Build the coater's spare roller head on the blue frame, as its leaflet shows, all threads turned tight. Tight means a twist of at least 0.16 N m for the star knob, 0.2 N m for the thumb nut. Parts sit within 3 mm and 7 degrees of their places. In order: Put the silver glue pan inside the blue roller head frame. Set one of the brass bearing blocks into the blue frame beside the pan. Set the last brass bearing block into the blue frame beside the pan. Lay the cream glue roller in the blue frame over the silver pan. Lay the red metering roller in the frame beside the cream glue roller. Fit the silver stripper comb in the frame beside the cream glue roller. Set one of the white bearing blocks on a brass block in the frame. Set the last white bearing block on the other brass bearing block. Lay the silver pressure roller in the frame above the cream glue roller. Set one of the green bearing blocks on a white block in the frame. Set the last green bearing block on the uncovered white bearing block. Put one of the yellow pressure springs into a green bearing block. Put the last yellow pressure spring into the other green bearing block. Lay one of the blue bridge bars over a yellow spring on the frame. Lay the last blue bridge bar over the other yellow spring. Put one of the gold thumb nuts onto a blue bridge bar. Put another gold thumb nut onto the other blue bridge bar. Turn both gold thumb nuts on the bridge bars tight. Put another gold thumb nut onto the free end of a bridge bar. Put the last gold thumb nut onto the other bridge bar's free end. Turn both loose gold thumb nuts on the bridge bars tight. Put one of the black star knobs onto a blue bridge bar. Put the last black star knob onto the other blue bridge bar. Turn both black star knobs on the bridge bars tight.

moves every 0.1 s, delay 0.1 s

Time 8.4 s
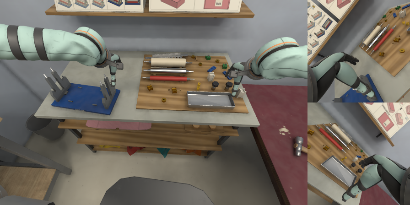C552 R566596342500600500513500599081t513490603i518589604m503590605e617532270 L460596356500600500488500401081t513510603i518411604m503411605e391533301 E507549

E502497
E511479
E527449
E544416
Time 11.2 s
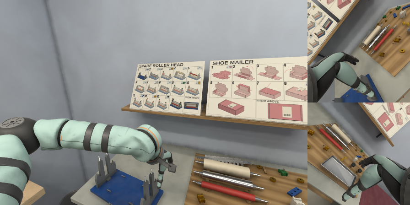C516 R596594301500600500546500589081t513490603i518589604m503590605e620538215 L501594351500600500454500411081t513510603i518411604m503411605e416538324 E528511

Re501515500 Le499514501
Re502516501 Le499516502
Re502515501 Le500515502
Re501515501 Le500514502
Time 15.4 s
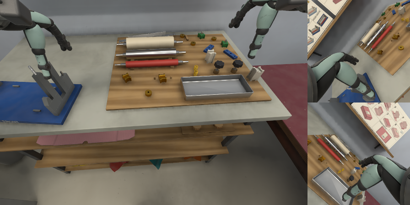C552 R544543329495598521487478597081t513490603i518589604m503590605e613518259 L444549316500600500500500400081t513510603i518411604m503411605e379515257 E500534

R475512541523487505500
R480510533519489505500
R486506522514492503500
R492503512509495502500
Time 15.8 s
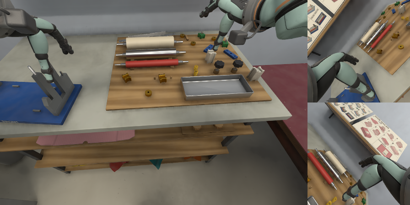C552 R532548348481585549472448581081t513490603i518589604m503590605e611528268 L444551316500600500500500400081t513510603i518411604m503411605e379516257 E500534

R496501505
hold
hold
L500499499
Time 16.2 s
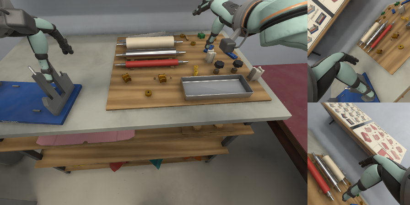C552 R530549352478581554470441575081t513490603i518589604m503590605e610531270 L444551316500600500500500400081t513510603i518411604m503411605e379516257 E500534

B500501499
B498505490
B496514475
B493523458
B491530446
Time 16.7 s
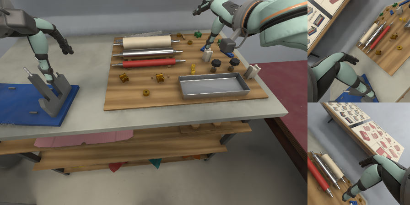C552 R530549351477581554470441575081t513490603i518589604m503590605e609531270 L444551316499600500500500400081t513510603i518411604m503411605e377516256 E500534

B490535439
B491535438
B491532443
B493525454
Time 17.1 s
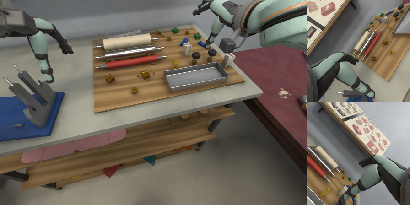C552 R530549352478581554470441575081t513490603i518589604m503590605e611531271 L444551316500600500500500400081t513510603i518411604m503411605e379516258 E500534

B495517468
B498508486
hold
hold
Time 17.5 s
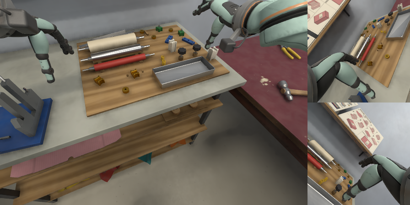C552 R530549352478581554470441575081t513490603i518589604m503590605e611531271 L445551316500600500500500400081t513510603i518411604m503411605e379516258 E500534

hold
hold
hold
hold
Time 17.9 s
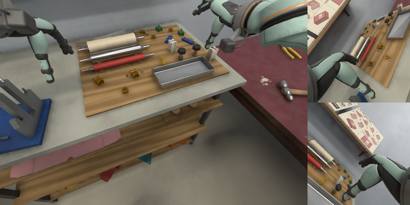C552 R530549352477581554470441575081t513490603i518589604m503590605e610531270 L444551316500600500500500400081t513510603i518411604m503411605e378516257 E500534

R500499499
hold
hold
hold
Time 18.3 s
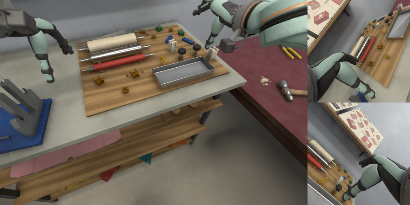C552 R530549352478581554470441575081t513490603i518589604m503590605e610531270 L444551316500600500500500400081t513510603i518411604m503411605e378516257 E500534

hold
Ri501500500
Ri502500500m501500500
Rm502500500
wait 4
R500505499t500502501i500495501m500498500
R500513499t500507501i500489501m500492500
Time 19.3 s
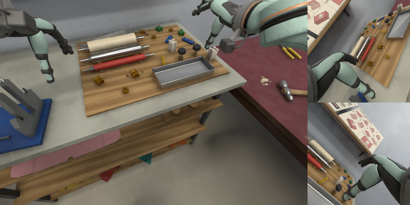C552 R530549352478581554470441575081t513490603i520589604m505590605e610531270 L444551316500600500500500400081t513510603i518411604m503411605e379516257 E500534

R500526500t500512501i500486501m500488500
R500538501t500512501i500488500m500488500
R500549501i500489500m500488500
R500554500t500506499i500489500m500488500e498533506
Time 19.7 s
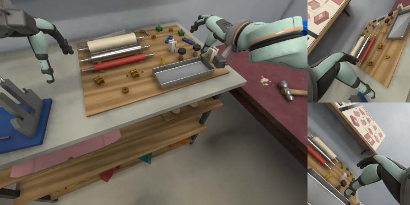C552 R530561352477581554470441575066t513499605i520575606m505579605e611538272 L444551316500600500500500400081t513510603i518411604m503411605e379516257 E500534

R500552499t500503498i500488500m500488500e497532505
R500544499t500507499i500488500m500488500e496530504
R500530499t500511500i500489500m500488500e497522503
R500517499t500512500i500494500m500489500
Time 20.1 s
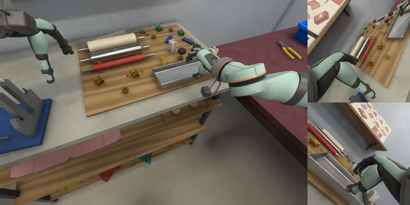C552 R530584353477581554470441575044t513506605i520562606m505565605e611552273 L444551316500600500500500400081t513510603i518411604m503411605e378516257 E500534

R500507499t500511500i500496500m500495500
Rt500511500m500497500
R500498498t500502499i500497499m500497499
Rt500501500i500499500m500499500
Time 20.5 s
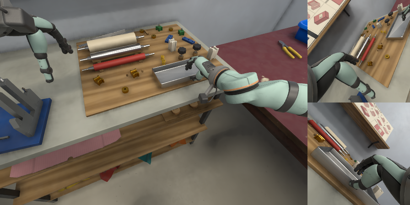C552 R530588352477581554470441575023t513519605i520555606m505556605e610555273 L444550316500600500500500400081t513510603i518411604m503411605e378516257 E500534

R500499499t500501500
R500501497500501499500t500508499i500497499m500498499
R500503495t500502500i500501500m501500500
R500508496t500502500m500501500
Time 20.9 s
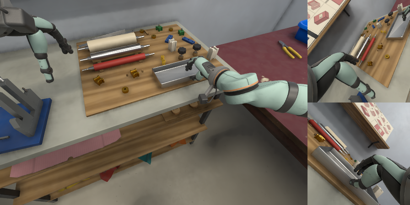C552 R530589352478581554470441575019t513522604i520553605m505554605e610555273 L444550316500600500500500400081t513510603i518411604m503411605e379516257 E500534

R500512498m500501501
R500511499
R500507499
R500503499
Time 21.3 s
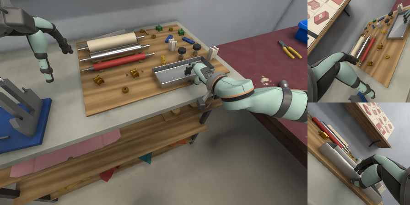C552 R530594351479581554470442575018t513524604i520554605m505555605e610559273 L444550316500600500500500400081t513510603i518411604m503411605e379516257 E500534

hold
Rt500497501
Rt500496501
Rt500499501i500497500m500496500
Rt500502501i500495500m500494500
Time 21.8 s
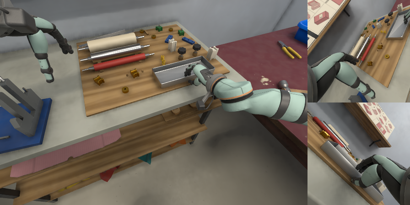C552 R530594351479581554470442575014t513527604i520555605m505554606e610559273 L444551316500600500500500400081t513510603i518411604m503411605e379516257 E500534

Ri500495500
Rt500502501i500494500m500494500
Rt499498501i500494500m500494500
Rt499497500i500494499m500494499
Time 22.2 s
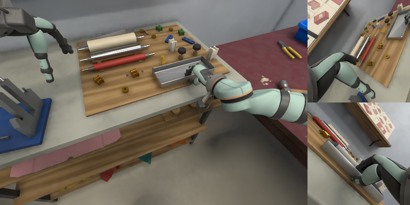C552 R530595351479581554470442575006t513531604i520549606m505548606e610559273 L444551316500600500500500400081t513510603i518411604m503411605e379516257 E500534

Rt500502499i500498499m500498499
Rt501510497i499496498m500497498
Rt502517494i498494497m499495496
Rt502518493i498493497m499493496
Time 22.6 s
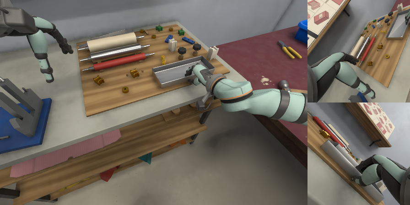C552 R530595351479581554470442575002t513532604i520547605m506545606e610559273 L444550316500600500500500400081t513510603i518411604m503411605e379516257 E500534

Ri498492497m499492496
R500498499501500500500t502515494
R500497499
R500495499
R499491499500502500500
R497483498500506500500
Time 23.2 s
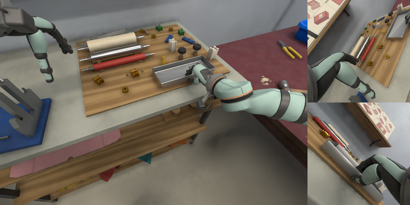C552 R530594351479581554470442576000t513533604i519546605m505545605e610559272 L444550316500600500500500400081t513510603i518411604m503411605e378516257 E500534

R496475497499509501500e492490509
R494467497498513501500e488487513
R492459496498517501500e481487518
R490451495497522500500e473485524
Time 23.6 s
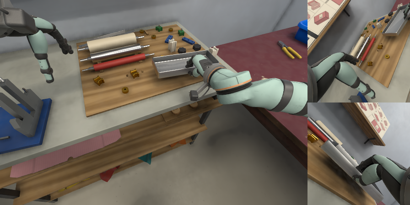C552 R528583351487583555484444581000t513533604i519546605m505545605e607555276 L444551316500600500500500400081t513510603i518411604m503411605e378516257 E500534

R489445495497525500500e464481529
R489444496497525500500e459477528
R490447496497523499500e457474524
R491452496497520499500e460473518
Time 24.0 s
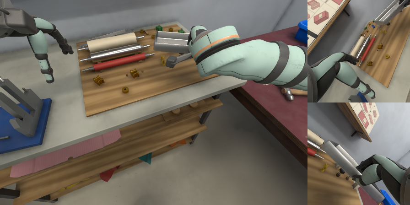C552 R525561349506586551514448584000t513533604i519546605m505545605e593547287 L444551316500600500500500400081t513510603i518411604m503411605e379516257 E500534

R492460496497517499500e465474512
R495471497499513500500
R497481497500508500500
R499490498
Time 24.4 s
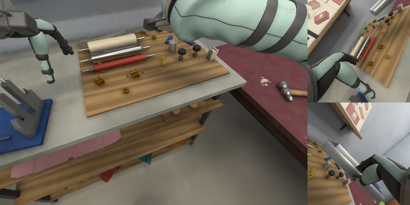C552 R522547349518587545532451581000t513533604i519546605m505545605e579536293 L444551316500600500500500400081t513510603i518411604m503411605e379516257 E500534

hold
hold
hold
hold
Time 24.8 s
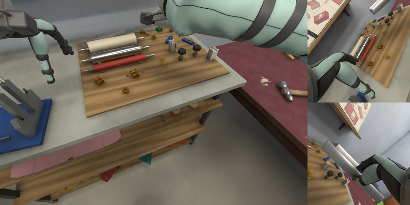C552 R522546348519587545533451581000t513533604i519546605m505545605e577534293 L444551316500600500500500400081t513510603i518411604m503411605e379516257 E500534

hold
hold
R501498497
hold
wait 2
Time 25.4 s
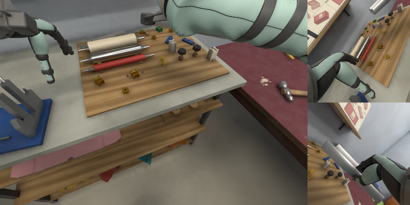C552 R522546348519587545533451581000t513533604i519546605m505545605e578534293 L444551316500600500500500400081t513510603i518411604m503411605e379516257 E500534

B499502503
B497507512
B493515524
B489523536
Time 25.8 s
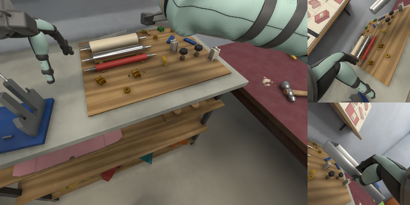C552 R522546348518588545534452581000t513533604i519546605m505545605e576533292 L444551316499600500500500400081t513510603i518411604m503411605e377516256 E500534

B486529547
B483535557
B480540564
B478543570
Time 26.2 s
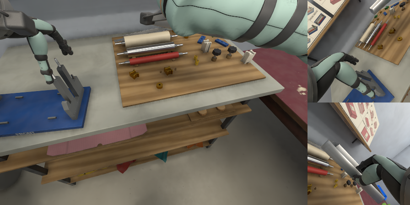C552 R522546348519587545533452581000t513533604i519546605m505545605e577533292 L444551316500600500500500400081t513510603i518411604m503411605e378516256 E500534

B477544573
B477545574
B477545574
B478542571
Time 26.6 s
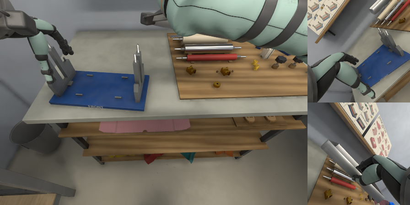C552 R522546348519587545533451581000t513533604i519546605m505545605e578533292 L444551316500600500500500400081t513510603i518411604m503411605e379516256 E500534

B480539564
B483535556
Rt501515494i499493498m499492495 B486529547
B489522537
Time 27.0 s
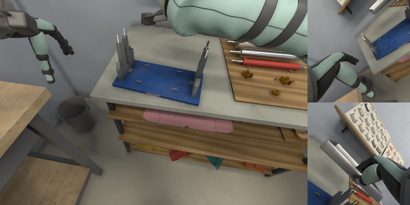C552 R522546348519587545533451581000t513533604i519546605m505545605e579534293 L445551316500600500500500400081t513510603i518411604m503411605e380516257 E500534

B493515524
R504498499 B497507512
hold
hold
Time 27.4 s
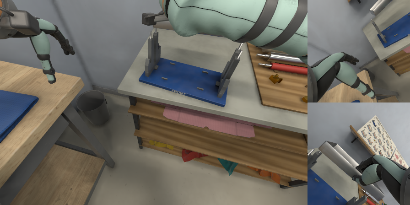C552 R523546348519587545533451581000t512533604i519546605m505545605e580534293 L445551316500600500500500400081t513510603i518411604m503411605e380516258 E500534

hold
hold
hold
hold
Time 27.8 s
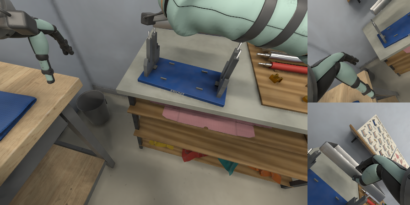C552 R522546348519587545533451581000t512533604i519546605m505545605e577533293 L444551316500600500500500400081t513510603i518411604m503411605e378516257 E500534

hold
R502503498501500501500
R502509498501501502500
R502516497501501503500
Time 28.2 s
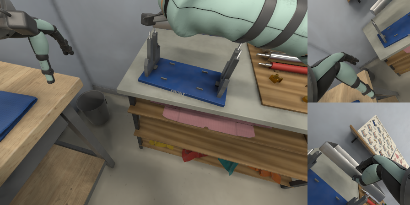C552 R522547348518587545534451581000t512533604i519546605m505545605e578534293 L444551316500600500500500400081t513510603i518411604m503411605e379516257 E500534

R501522497501501503500
R501529498
R501533498
R501534498
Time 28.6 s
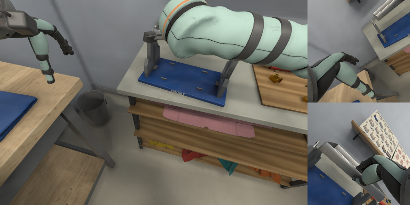C552 R522557348516588545537452580000t512533604i519546605m505545605e580540293 L444551316500600500500500400081t513510603i518411604m503411605e379516257 E500534

R500533498
R500532498
R500530498
R501526498
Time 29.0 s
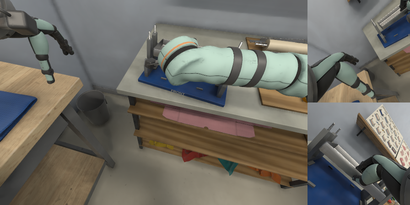C552 R522573348516588545537452580000t512533604i519546605m505545605e580549293 L444551316500600500500500400081t513510603i518411604m503411605e379516257 E500534

R501522498
R500515498
R500508498
hold
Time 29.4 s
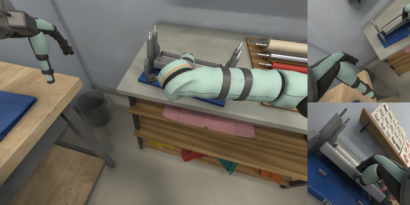C552 R522584348516588545537452580000t512533604i519546605m505545605e580555293 L444551316500600500500500400081t513510603i518411604m503411605e379516257 E500534

hold
hold
hold
hold
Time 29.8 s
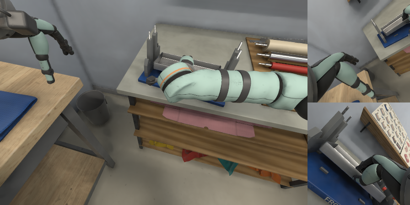C552 R522585348516588545537452580000t512533604i519546605m505545605e580556293 L444551316500600500500500400081t513510603i518411604m503411605e379516257 E500534

R500497499
hold
hold
Rt503515494i499492497
hold
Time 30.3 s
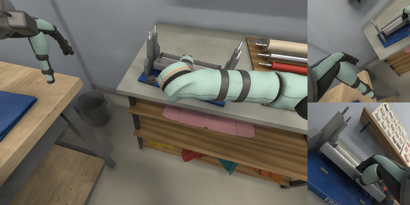C552 R522585348516588545537452580000t512533604i519546605m505545605e580556293 L444551316500600500500500400081t513510603i518411604m503411605e379516257 E500534

R501498499
R501501499
R501505498
R501509498
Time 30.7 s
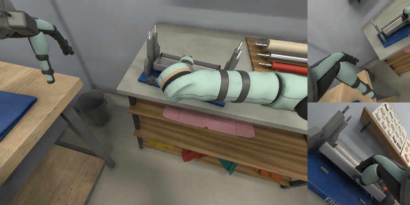C552 R523586348516588545537452580000t513533604i520546605m505545605e580556293 L444551316500600500500500400081t513510603i518411604m503411605e379516257 E500534

R501511498
R501508499501500500500
R501505500502500499500
R501504500504500498500
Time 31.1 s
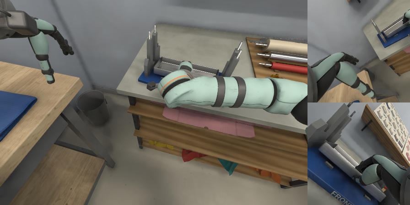C552 R523591348516587546537452580000t513533604i520546605m505545605e580559292 L444551316500600500500500400081t513510603i518411604m503411605e379516257 E500534

R501504499506500498500e497503500
R501505498507500498500e497504500
R500505498507500497500
R500503499
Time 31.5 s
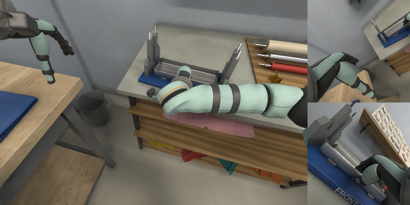C552 R523594349518583553535444575000t513532604i520545605m505544605e580561293 L444551316500600500500500400081t513510603i518411604m503411605e379516257 E500534

hold
R501499499501500500500i498493497m500494497
hold
hold
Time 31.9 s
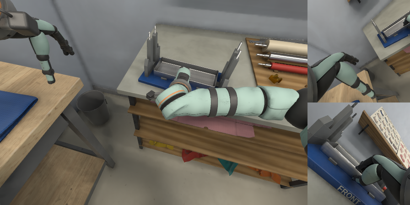C552 R523594349519581555534442574000t513532604i520545605m505545605e579563293 L444551316500600500500500400081t513510603i518411604m503411605e379516257 E500534

Rt502512496i499495498m500495498
Rt501504499i500498499m500498499
Rt500499500i500501500m500501500
R502500500t500499500i500501500
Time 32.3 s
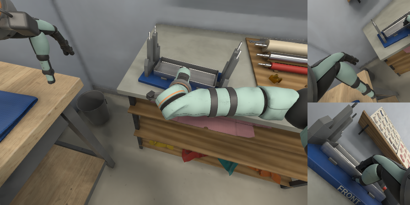C552 R523594348519581555534442574001t513532604i520546605m505545605e579563293 L444551316500600500500500400081t513510603i518411604m503411605e379516257 E500534

Rt500498500i500502500m500502500
Rt500498500i500503500m500503500
Rt500494500i500506500m500506500
Rt500493500m500506500
Rt499492501
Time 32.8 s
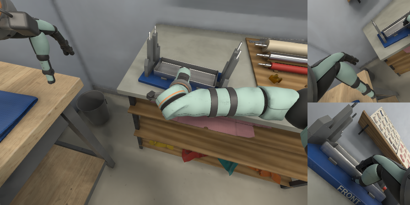C552 R523594349519581555534441574006t513530604i520549605m505549605e579563293 L444551316500600500500500400081t513510603i518411604m503411605e379516257 E500534

Rt499491501
R500499498t499491502i500501500m500501500
R500497498t499490502 L501496499
R500494498t499490502 L502494501500502500500
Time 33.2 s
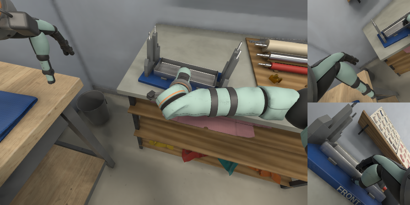C552 R523594349520581556534441573012t513528603i520553605m505553605e579563293 L444551316500600500500500400081t513510603i518411604m503411605e379516257 E500534

R500488499t499490502 L506495507500509500500
R501481499499501501500 L511497514500516500500
R504473501497504502500t500502500e499487503 L518499524500526500500
R507466505494508505500t501506499e497483504 L525499532501535500500
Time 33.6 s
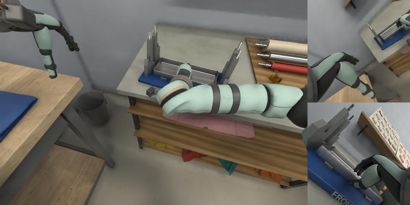C552 R523590349519581555535442574022t512518605i520553605m505553605e580561293 L447550320500600499487499401081t513510603i518411604m503411605e380517259 E500534

R511460510489514509500t501507499e493481504 L528499538501540500500
R516456513485519511500e489466505 L530499541501543499500
R520453516482524514500e486442504 L531500540501543499500
R523451518480527516500e482431499 L529500538501541499500
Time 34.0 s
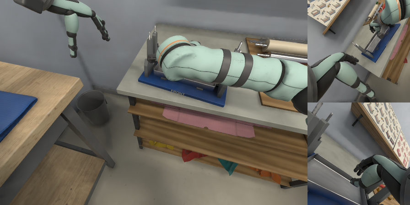C552 R528574353518591537556459572016t513524604i520553605m505553605e577550294 L458550336499600499434499425081t513510603i518411604m503410605e388523273 E500534

R522454515481525516500e479443495 L523500531501534499500
R518461511485520513500e476461495 L518499522501525500500
R512472507490514509500e476477498 L511498511501515500500
R507483503494508505500e483488498 L505499504501506500500
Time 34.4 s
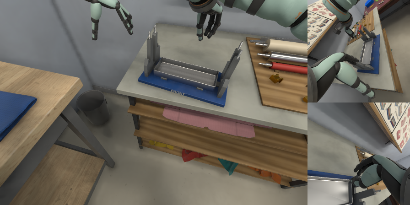C552 R536555359505600505585493553016t513525604i520553605m505553605e569524292 L469551350500600499405500468081t513510603i518411604m503411605e406529288 E500534

R503491500498503502500e490497501 L502499500501502500500
R501497499
R501499498500500500500
hold
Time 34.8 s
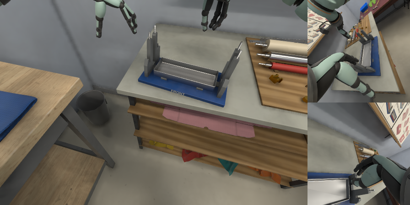C552 R538551360500600500589500547016t513525604i520553605m505553605e565520292 L470551352500600500404500474081t513510603i518411604m503411605e409530290 E500534

L500498499
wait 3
R500499498 L500498498
hold
hold
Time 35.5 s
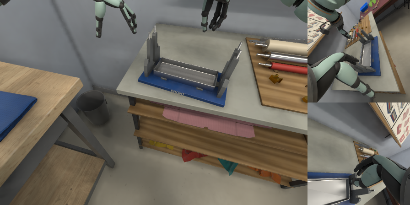C552 R538551360500600500589500546016t513525604i520553605m505553605e565521292 L470551352500600500404500473081t513510603i518411604m503411605e409530290 E500534

hold
B502497496
B507486484
B514473468
B520461455
